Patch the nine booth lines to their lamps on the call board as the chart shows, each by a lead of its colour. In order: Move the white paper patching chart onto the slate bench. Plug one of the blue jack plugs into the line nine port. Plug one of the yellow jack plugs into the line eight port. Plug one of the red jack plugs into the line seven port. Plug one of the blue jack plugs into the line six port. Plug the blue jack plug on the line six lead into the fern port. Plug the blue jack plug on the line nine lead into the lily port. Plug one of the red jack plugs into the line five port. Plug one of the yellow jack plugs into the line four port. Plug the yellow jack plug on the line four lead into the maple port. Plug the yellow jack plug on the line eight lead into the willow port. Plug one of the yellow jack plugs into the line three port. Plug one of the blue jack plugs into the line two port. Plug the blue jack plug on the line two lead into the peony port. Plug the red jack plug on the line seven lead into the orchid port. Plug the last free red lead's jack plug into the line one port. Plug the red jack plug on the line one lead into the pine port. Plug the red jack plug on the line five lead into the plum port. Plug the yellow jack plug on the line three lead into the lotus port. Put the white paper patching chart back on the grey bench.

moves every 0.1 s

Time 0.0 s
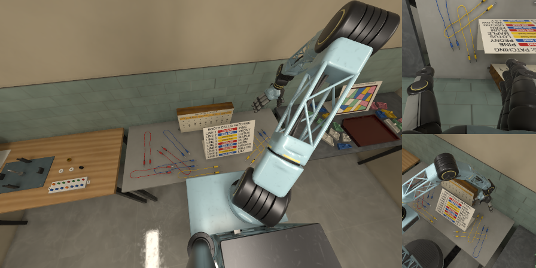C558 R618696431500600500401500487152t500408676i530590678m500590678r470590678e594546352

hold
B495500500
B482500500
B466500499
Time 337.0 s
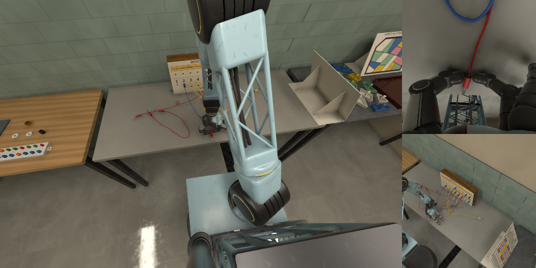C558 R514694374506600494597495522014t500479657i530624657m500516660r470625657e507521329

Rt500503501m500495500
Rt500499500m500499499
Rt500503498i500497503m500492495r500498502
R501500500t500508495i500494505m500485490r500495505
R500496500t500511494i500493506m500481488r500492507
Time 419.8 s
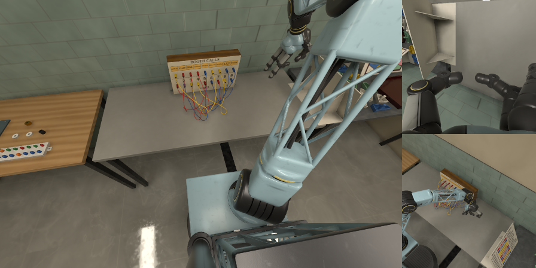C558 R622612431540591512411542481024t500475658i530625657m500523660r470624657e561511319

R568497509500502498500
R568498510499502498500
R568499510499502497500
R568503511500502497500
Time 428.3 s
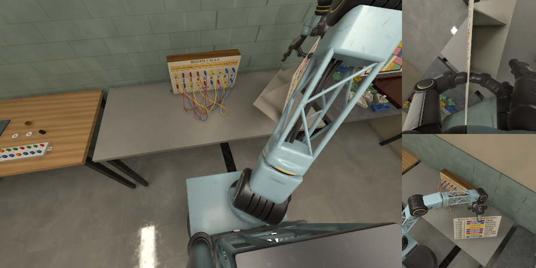C558 R627602425518597486425522563000t500487658i530595676m500507660r470594676e570518329

R450493490500514501500
R450492490499514501500
R449492490499514501500
R450492490500514501500
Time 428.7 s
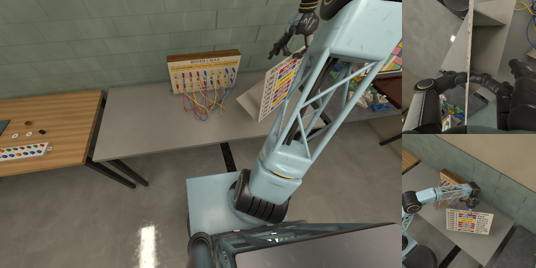C558 R606599420514598483439522577000t500487658i530595676m500507660r470594676e561513323

R451492490500514501500
R450492490499514501500
R450493490499513501500
R450492490500513501500
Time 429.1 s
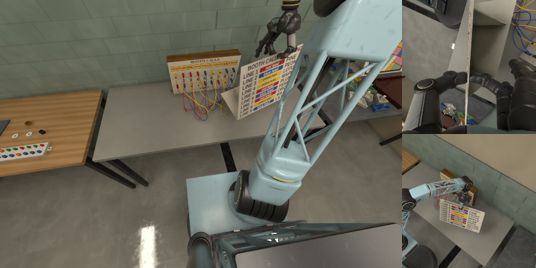C558 R585596416510598481456521587000t500487658i530595676m500507660r470594676e554510318

R451492489500514500500
R453493490500513500500
R456495491499512501500
R463499493499510501500
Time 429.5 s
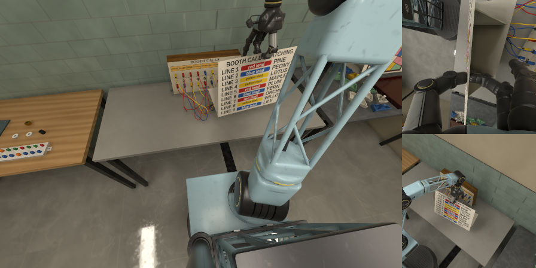C558 R565594412507598480473521594000t500487658i530595676m500507660r470594676e549507313

R470504497500508501500
R478513501500505501500
R485521504500504501500
R492530509
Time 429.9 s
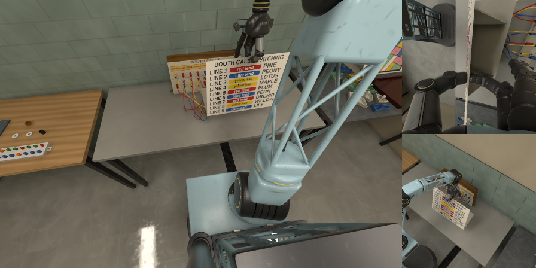C558 R555599412504598480481521596000t500487658i530595676m500507660r470594676e547507314

R496537511
R497539511500500500500
R497537511
R498530510
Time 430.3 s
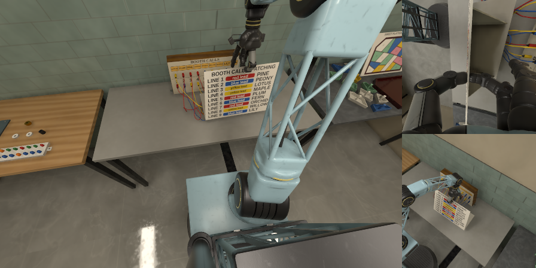C558 R554615417504598479482521596000t500487658i530595676m500507660r470594676e547511322

R498523510500500500500
R497516515498500500500e504511521
R495511522497500499500
R495511529495500499500
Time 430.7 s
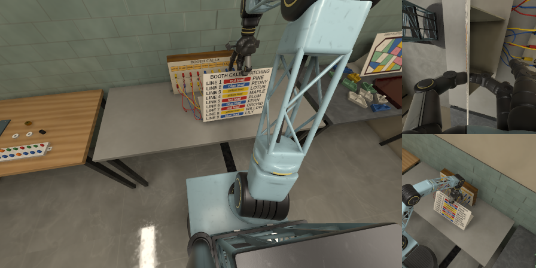C558 R552623423504597476482524595000t500487658i530595676m500507660r470594676e548516331

R494513533494500499500
R494514531494500498500
R494513527495500498500
R495510519497500499500
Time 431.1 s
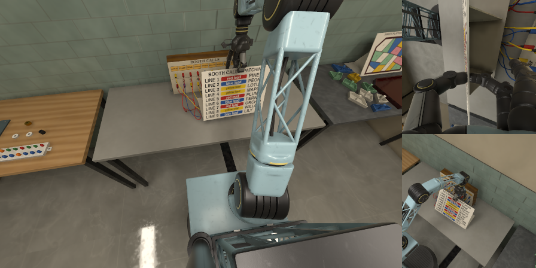C558 R550628435506595468483533593000t500487657i530595676m500507660r470594676e547527348

R497508513498500500500
R499506506
hold
hold
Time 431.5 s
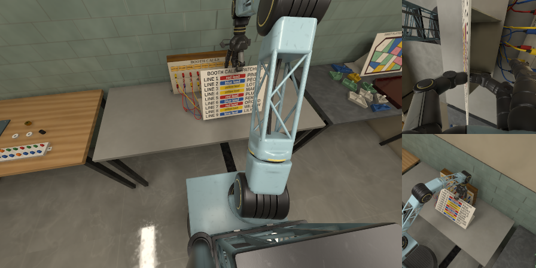C558 R549630439506594466482535592000t500486657i530595676m500507660r470594676e547531353

hold
R500501500
R500501500
R500503500
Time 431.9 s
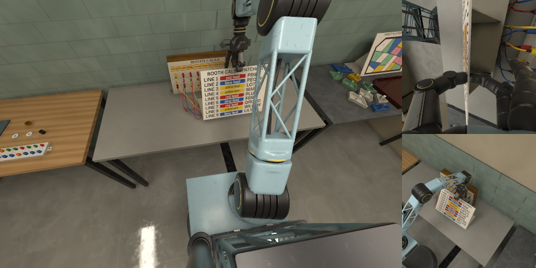C558 R550630439506594466482535592000t500486657i530595676m500507660r470594676e547531353

R500505500
R499506500
R500507499
R500499500
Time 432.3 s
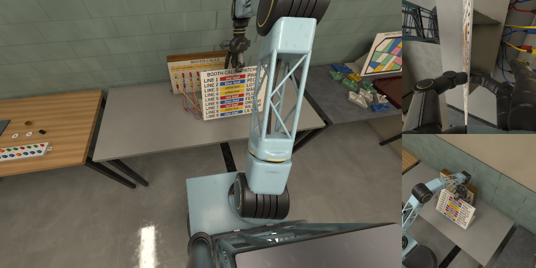C558 R550631439506594466482535592000t500486657i530595676m500507659r470594676e547531353

hold
R499499500
hold
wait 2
R499500499t500506497m500490494
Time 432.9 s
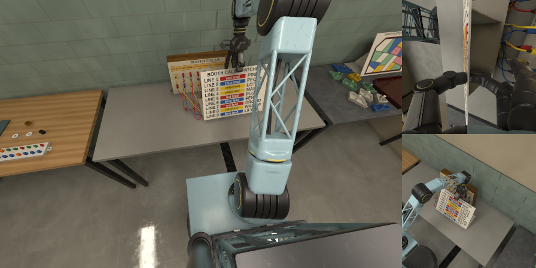C558 R549630439506594466482534592000t500486657i530595676m500507659r470594676e546531353

R499499499t500501499m500498499
Rt500499500m500501500
R500499500
Rt500499500
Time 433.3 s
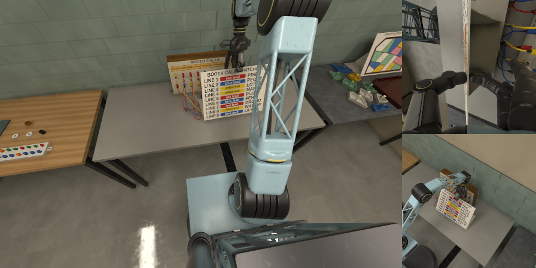C558 R549630439506594466482534592001t500485657i530595676m500508660r470594676e546531352

Rt500499500m500501500
Rt500496499m500504499
R500499501t500491501i500513493m500511500r500514493
R499495502t500487500i500517491m500513500r500520489
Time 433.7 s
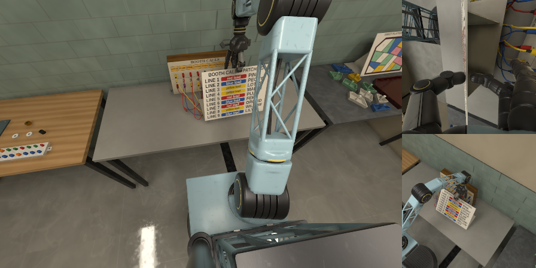C558 R549630439506594466483534592012t500479658i530600673m500514660r470600673e546531352

R499491504t500486501i500517490m500512501r500520489
R499488505t500493500i500516489r500517488
R499487505t500498500i500514490r500512491
R499487505t500502500i500511492m500501500r500506495
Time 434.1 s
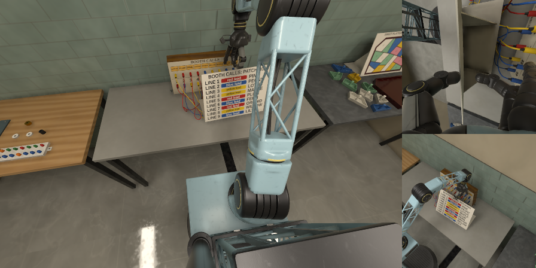C558 R549625441506594466483534592030t500471658i530621660m500523660r470619662e546531353

R499487503t500503500i500506495r500505496
R500484502t500503501r500504496
R500479500500501500500i500501499
R501474492500502500500t500502500i500503497r500503497
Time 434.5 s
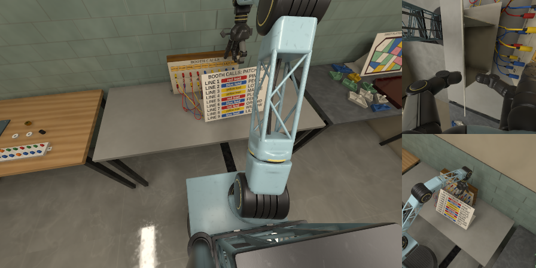C558 R549617442506594467483534593027t500473658i530622660m500523660r470621660e546530352

R502472486500502500500i500504496r500503497
R502474487
R501478494500499500500
R501482499499498500500i500504496r500503497
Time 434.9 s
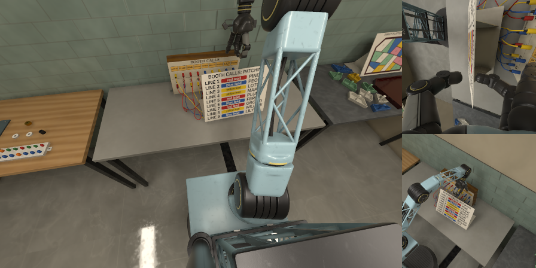C558 R549607437506594467484534593026t500474658i530622660m500523660r470620661e546526346

R501485499
R501497499
R500509499500499500500r500503497
R500510499
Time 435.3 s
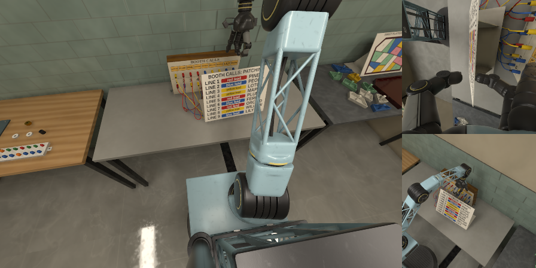C558 R550607437506594466482534592026t500474658i530622660m500523660r470619662e546526346

R500504499r500503497
R500500500r500506494
hold
hold
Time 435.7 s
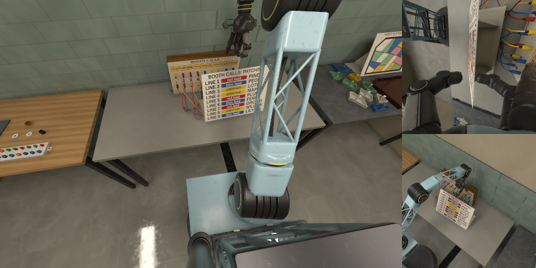C558 R550607437506594466482534592026t500474658i530622660m500523660r470619662e546526346

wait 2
Rr500506495
Rr500503497
Rr500503497
Rr500503497
